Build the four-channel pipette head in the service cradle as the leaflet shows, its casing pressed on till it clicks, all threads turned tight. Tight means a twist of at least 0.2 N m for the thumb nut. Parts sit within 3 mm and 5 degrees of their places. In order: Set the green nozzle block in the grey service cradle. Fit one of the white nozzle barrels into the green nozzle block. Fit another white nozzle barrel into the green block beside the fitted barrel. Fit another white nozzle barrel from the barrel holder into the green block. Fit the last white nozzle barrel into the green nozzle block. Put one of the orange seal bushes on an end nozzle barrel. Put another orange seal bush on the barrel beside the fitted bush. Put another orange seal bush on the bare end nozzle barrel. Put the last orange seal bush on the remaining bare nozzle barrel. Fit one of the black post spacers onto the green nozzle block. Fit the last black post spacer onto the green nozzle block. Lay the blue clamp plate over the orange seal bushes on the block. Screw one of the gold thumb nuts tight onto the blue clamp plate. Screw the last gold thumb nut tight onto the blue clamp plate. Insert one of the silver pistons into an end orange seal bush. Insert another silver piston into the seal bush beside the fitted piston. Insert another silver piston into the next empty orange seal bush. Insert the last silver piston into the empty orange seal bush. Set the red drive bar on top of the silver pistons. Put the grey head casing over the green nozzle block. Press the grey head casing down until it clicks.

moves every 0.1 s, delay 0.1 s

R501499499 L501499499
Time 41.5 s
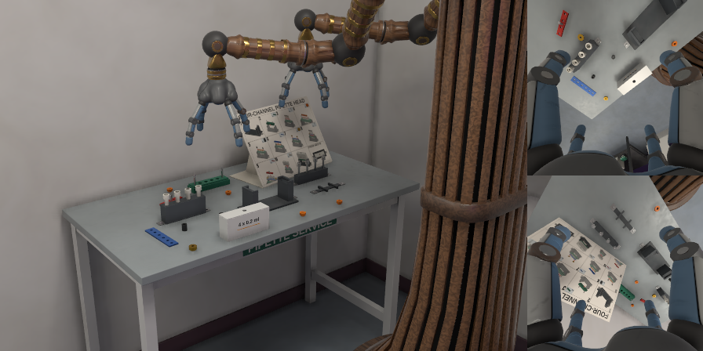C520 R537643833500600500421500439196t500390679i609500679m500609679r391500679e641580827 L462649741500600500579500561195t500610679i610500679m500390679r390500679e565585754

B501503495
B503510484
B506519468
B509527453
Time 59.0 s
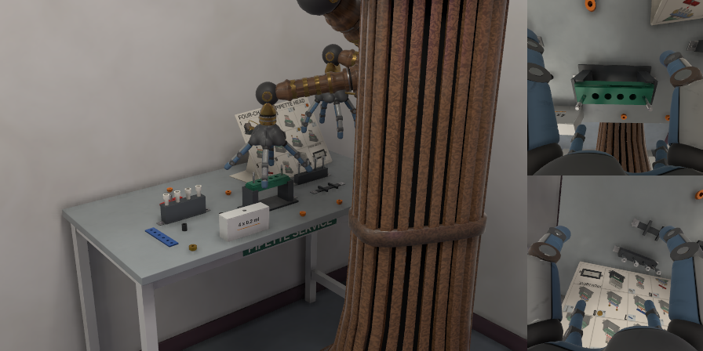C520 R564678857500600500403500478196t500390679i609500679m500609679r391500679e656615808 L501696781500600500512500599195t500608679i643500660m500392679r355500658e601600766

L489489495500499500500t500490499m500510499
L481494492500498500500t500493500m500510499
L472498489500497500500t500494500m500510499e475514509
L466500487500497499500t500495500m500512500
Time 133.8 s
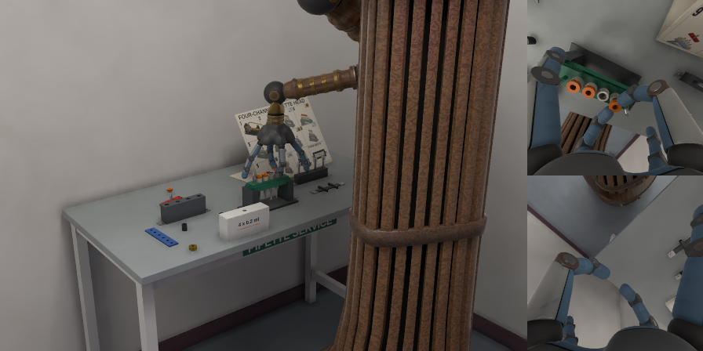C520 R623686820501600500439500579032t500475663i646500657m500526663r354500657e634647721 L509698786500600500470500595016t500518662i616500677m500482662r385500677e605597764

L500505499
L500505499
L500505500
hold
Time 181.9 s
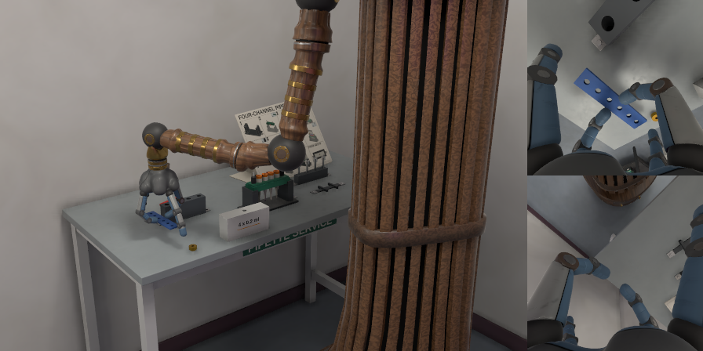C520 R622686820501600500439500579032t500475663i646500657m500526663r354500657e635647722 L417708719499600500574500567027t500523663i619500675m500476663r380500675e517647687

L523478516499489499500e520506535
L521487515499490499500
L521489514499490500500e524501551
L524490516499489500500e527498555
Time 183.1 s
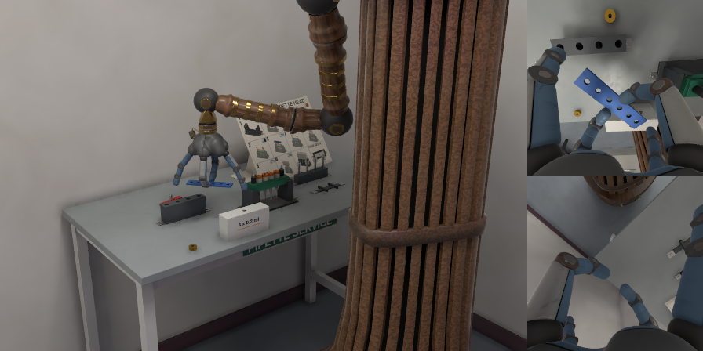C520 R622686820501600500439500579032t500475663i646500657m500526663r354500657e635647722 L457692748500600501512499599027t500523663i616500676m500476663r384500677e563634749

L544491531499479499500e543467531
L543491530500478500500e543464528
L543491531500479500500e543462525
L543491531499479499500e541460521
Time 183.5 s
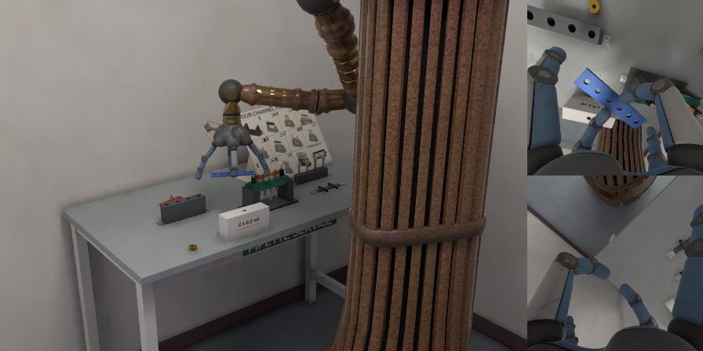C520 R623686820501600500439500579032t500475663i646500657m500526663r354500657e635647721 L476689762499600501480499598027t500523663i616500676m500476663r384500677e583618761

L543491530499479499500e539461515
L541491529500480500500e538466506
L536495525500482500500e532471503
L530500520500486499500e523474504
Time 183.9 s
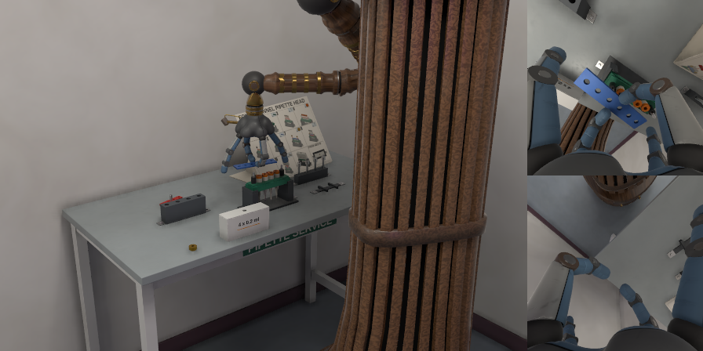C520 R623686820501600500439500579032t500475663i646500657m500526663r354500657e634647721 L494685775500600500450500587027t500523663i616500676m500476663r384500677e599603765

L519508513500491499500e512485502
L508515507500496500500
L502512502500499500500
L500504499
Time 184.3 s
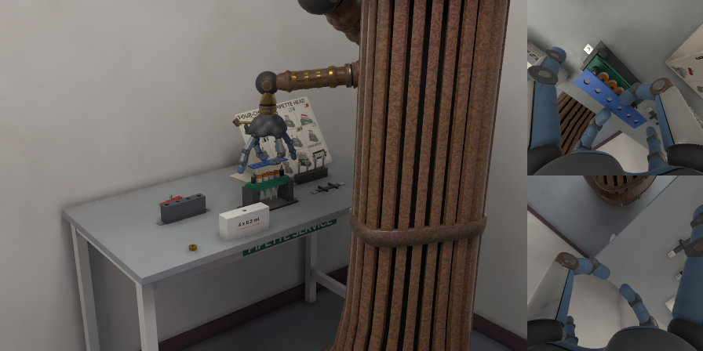C520 R623686820500600500439500579032t500475663i646500657m500526663r354500657e634647721 L502689780500600500440500580027t500523663i616500676m500476663r384500677e603599765

L500500498
hold
hold
hold
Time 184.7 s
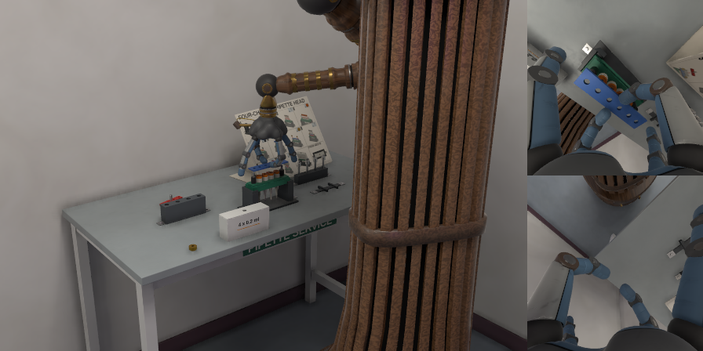C520 R623686820501600500439500579032t500475663i646500657m500526663r354500657e634647721 L502690780500600500440500580027t500523663i616500676m500476663r384500677e603599765

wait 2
L499500499500499500500
hold
L499500499
hold
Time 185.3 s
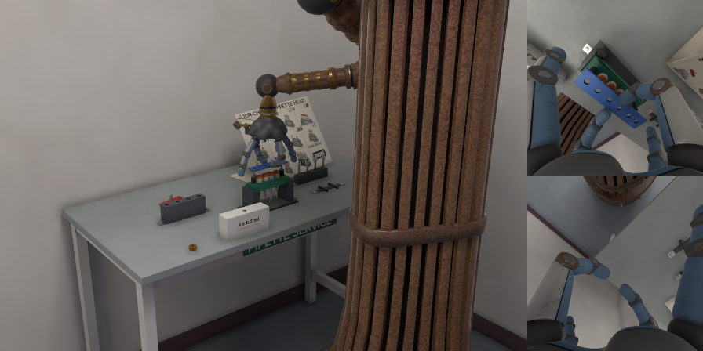C520 R623686820501600500439500579032t500475663i646500657m500526663r354500657e634647721 L502690780500600500440500580027t500523663i616500676m500476663r384500677e602599765

L499499499
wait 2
L499501499500501500500
L499503499
L499504500
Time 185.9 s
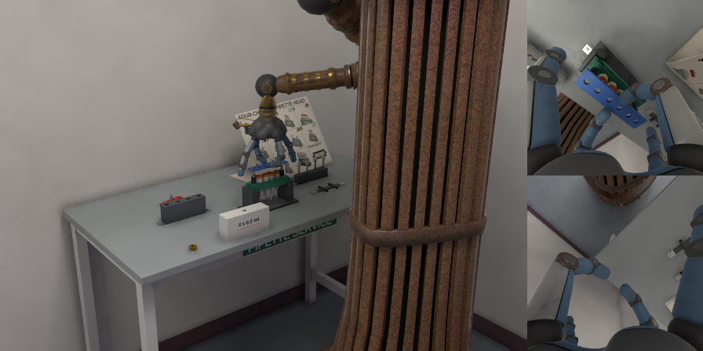C520 R623686820501600500439500579032t500475663i646500657m500526663r354500657e634647721 L501690780500600500440500580027t500523663i616500676m500476663r384500677e602600765

L499505500
L499505499
L500505498
L500504499
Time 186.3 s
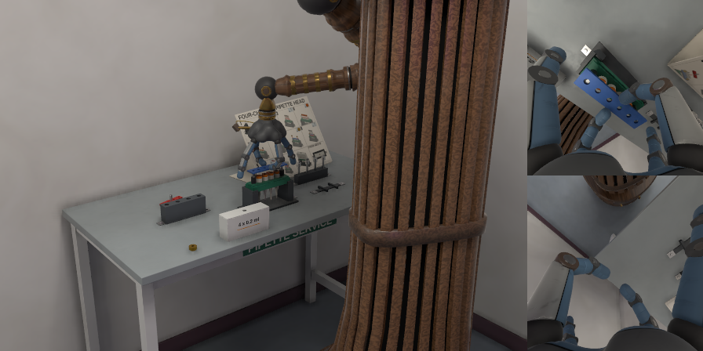C520 R623686820501600500439500579032t500475663i646500657m500526663r354500657e634647721 L501693780500600500441500580027t500523663i616500676m500476663r384500677e601601765

L500505499
L500505499
L500505499
L500505498
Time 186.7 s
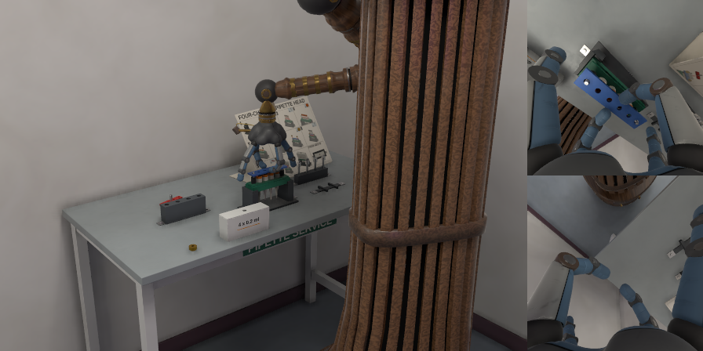C520 R623686820501600500439500579032t500475663i646500657m500526663r354500657e634647721 L501695781500600500441500580027t500523663i616500676m500476663r384500677e601601765

L500505498
L500503499
hold
hold
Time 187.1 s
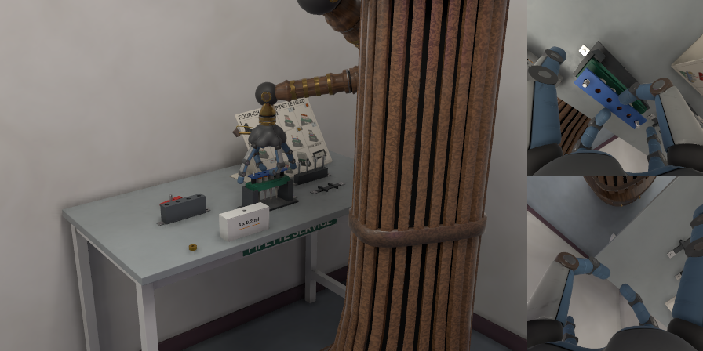C520 R623686820501600500439500579032t500475663i646500657m500526663r354500657e634647721 L501697780500600500441500580028t500523663i616500676m500476663r384500677e601601765

Lt500496498m500506496
Lt500499499m500502499
Lt500501500m500499500
Lt500502500m500498500
Lt500503500m500497500
L499498499t500503500m500497500
L499487499t500507500i512500494m500494500r487500494e501499500
L500475498i517500491r481500489
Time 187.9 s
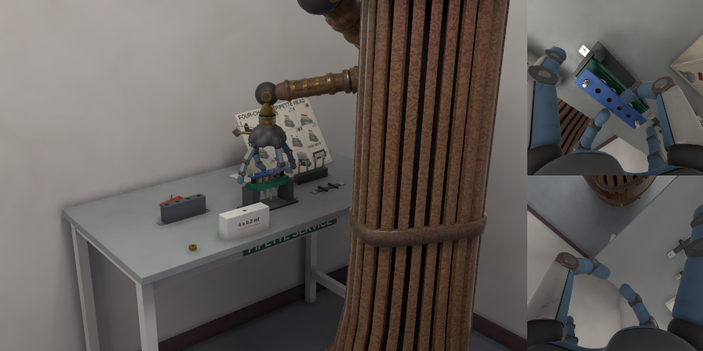C520 R623686820501600500439500579032t500475663i646500657m500526663r354500657e634647721 L501695781500600500441500580036t500528663i618500675m500472663r382500676e601601765

L500471498i517500490r478500486
L500474499501500500500i516500489r483500487
L500485499i513500490r488500491
L500495499i510500492r493500494
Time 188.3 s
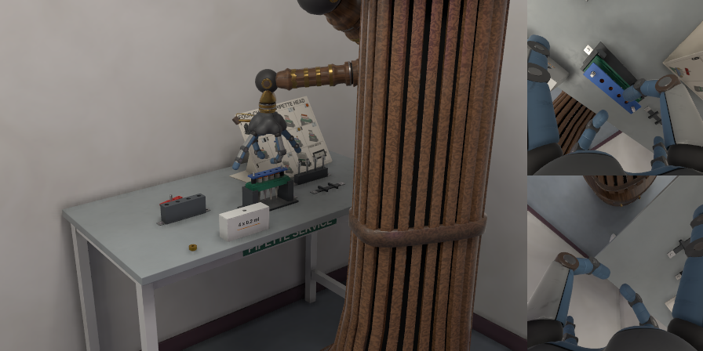C520 R623686820501600500439500579032t500475663i646500657m500526663r354500657e634647721 L501685780500600501441499580043t500532663i640500662m500469663r358500661e603598766

Li506500495r496500497
hold
hold
Lt500510507i496500503m500490507r505500504
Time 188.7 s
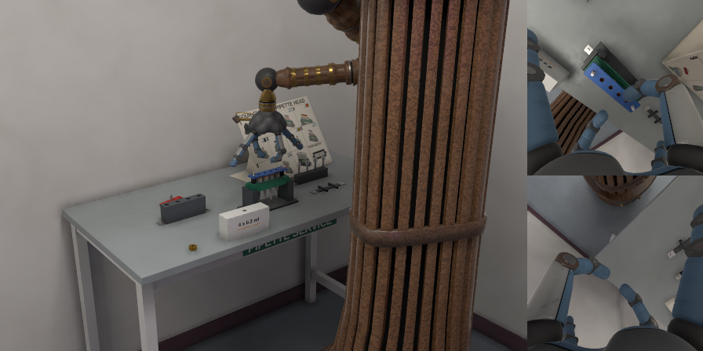C520 R623686820501600500439500579032t500475663i646500657m500526663r354500657e634647721 L501685780500600500441500580043t500532663i645500658m500469663r354500657e603598766

Lt500532517i484500512m500466518r516500512
Lt500553518i472500518m500440518r528500518
Lt500563508i470500517m500439509r530500516
Lt500547499m500454498
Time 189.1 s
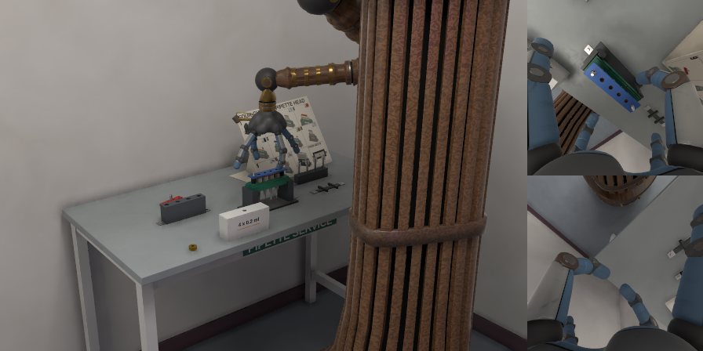C520 R623686820501600500439500579032t500475663i646500657m500526663r354500657e634647721 L501685780500600500441500580152t500585683i620500674m500414683r380500675e603598766

hold
hold
hold
L497493496t500493500i496500500m500502500r504500500
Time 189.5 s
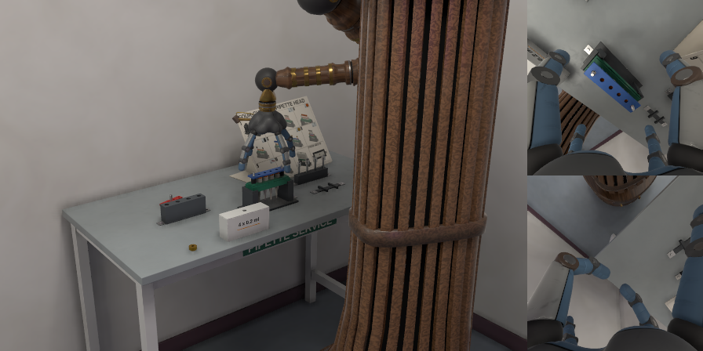C520 R623686820501600500439500579032t500475663i646500657m500526663r354500657e634647721 L501685780500600500441500580195t500610679i611500679m500391679r390500678e603598766

L494488491t500486500i491500500m500509500r509500500
L488493481i488500500m500512500r513500500e491509501
L481502471t500492500i488500500m500511500r512500500e484518499
L474507462t500495500i489500500m500511500r512500500e477523500
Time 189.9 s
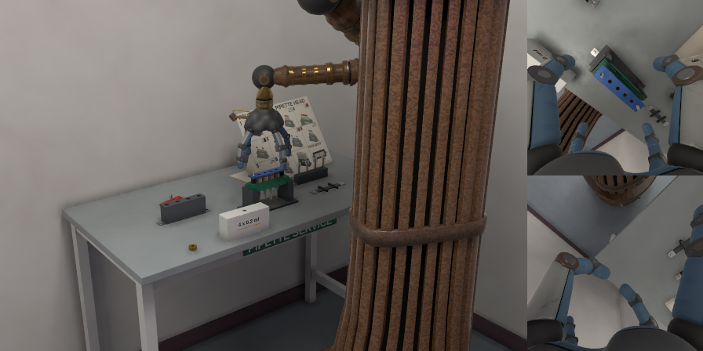C520 R623686820500600500439500579032t500475663i646500657m500526663r354500657e634647721 L496682773500600500441500580173t500596679i598500679m500403679r403500679e599601767

L471508459t500496500i489500500m500511500r512500500e472524500
L471509456t500496500i489500500m500511500r512500500e469526499
L471509456t500494500i488500500m500511500r512500500e468527497
L471510456t500492500i488500500m500511500r512500500e466527494
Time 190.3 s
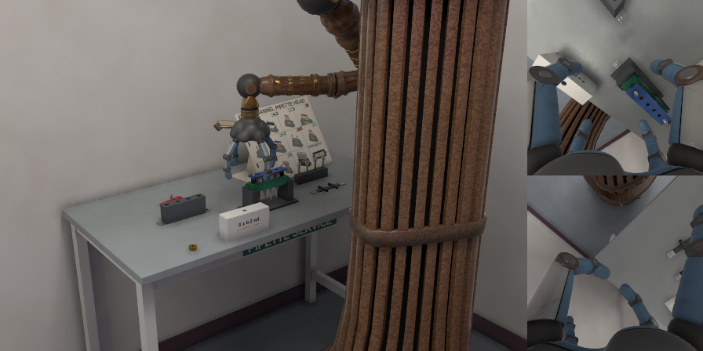C520 R623686820501600500439500579032t500475663i646500657m500526663r354500657e635648721 L483686755500600501441500580154t500590679i584500679m500416679r417500679e586612766

L471509456t500492500i488500500m500511500r512500500e465526492
L471509456500499500500t500491500i488500500m500512500r512500500e464526490
L471509456t500491500i488500500m500512500r512500500e464526487
L471509456t500491500i488500500m500512500r512500500e464525484
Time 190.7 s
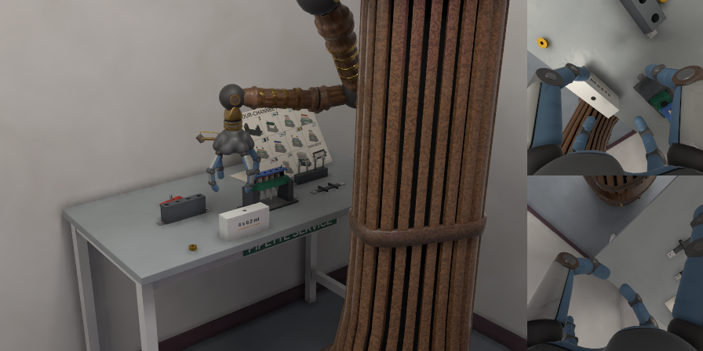C520 R623686820501600500439500579032t500475663i646500657m500526663r354500657e634647721 L470691736500600500440500580129t500579679i569500679m500430679r432500679e570624762

L471509456t500491500i488500500m500512500r512500500e464525481
L471509456t500490500i488500500m500512500r512500500e464524478
L471509456t500489500i488500500m500512500r512500500e465522474
L471508456t500488500i488500500m500513500r512500500e466521471
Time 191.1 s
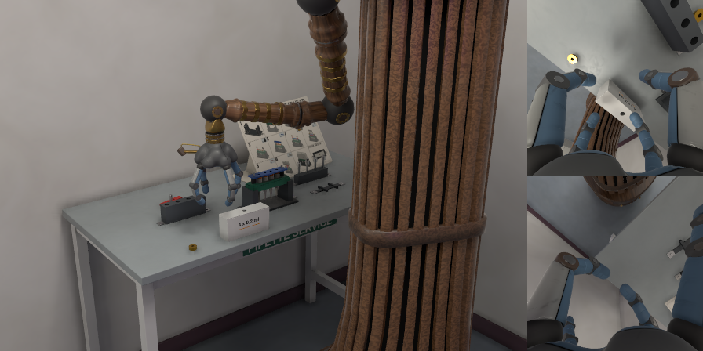C520 R623686820501600500439500579032t500475663i646500657m500526663r354500657e635647721 L457695717501600500440500580102t500566679i555500679m500445679r446500679e554635752

L472509456500499501500t500488500i488500500m500513500r512500500e468520469
L473515458t500487500i487500500m500513500r512500500e471517468
L475522462t500487500i487500500m500513500r512500500e476514468
L482532471t500487500i487500500m500513500r512500500e484509476
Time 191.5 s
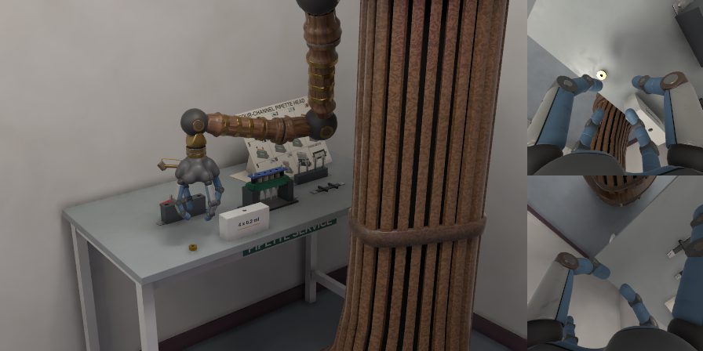C520 R622686820501600500439500579032t500475663i646500657m500526663r354500657e635647722 L445702699501600500439500579070t500550679i540500679m500460679r461500679e540643737

L489538482t500487500i488500500m500512500r512500500e492505486
L495535492t500487500i494500500m500506500r505500500e498502495
L499526498t500487499i495500499m500505499r505500499e501500500
L501513501t500495498i491500497m500510497r509500497
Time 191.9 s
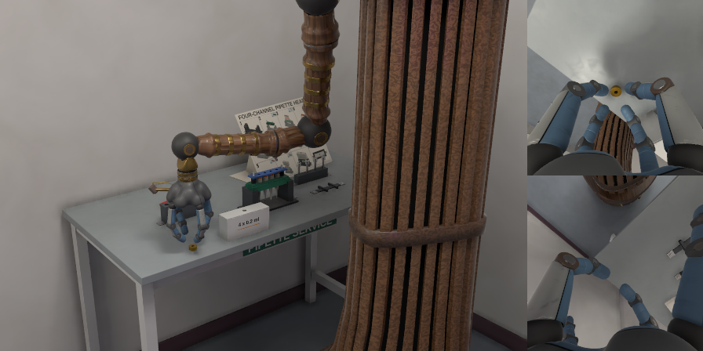C520 R622686820501600500439500579032t500475663i646500657m500526663r354500657e635647722 L441717694501600500439500579043t500533679i530500679m500470679r470500679e538644732

L502504501t500484491i471500485m500528485r528500485
Lt500497500i500500501m500499500r500500501
Lt500489496i488500493m500512493r511500494
Lt500508505i515500507m500485507r485500507
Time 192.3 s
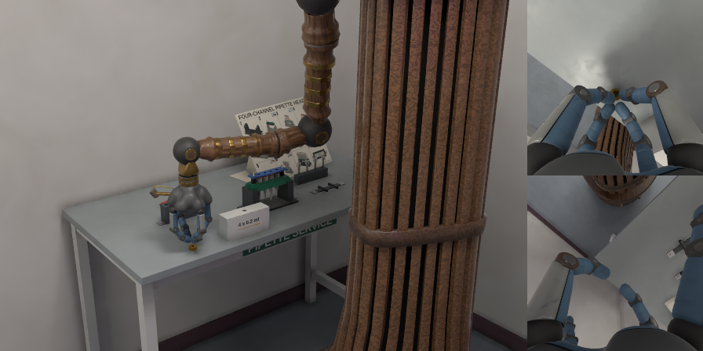C520 R622686820501600500439500579032t500475663i646500657m500526663r354500657e635647722 L442718695500600500439500579021t500524676i517500675m500483674r483500674e538644733

Lt500503502i505500502m500496502r496500502
Lt500506504i512500506m500488506r488500506
hold
Lr495500502
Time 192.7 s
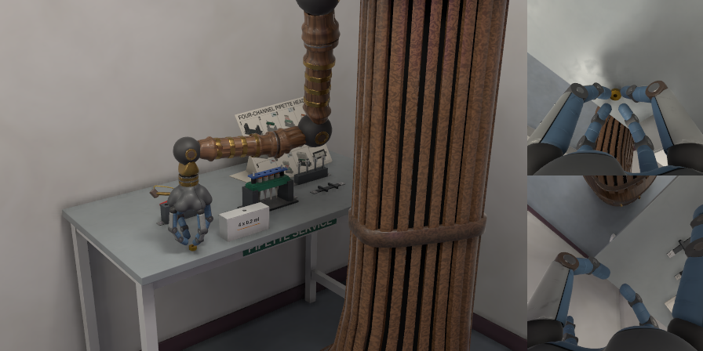C520 R622686820501600500439500579032t500475663i646500657m500526663r354500657e635647722 L442718695500600500439500579034t500528679i526500678m500474678r474500679e538644733

hold
hold
L502498499
hold
hold
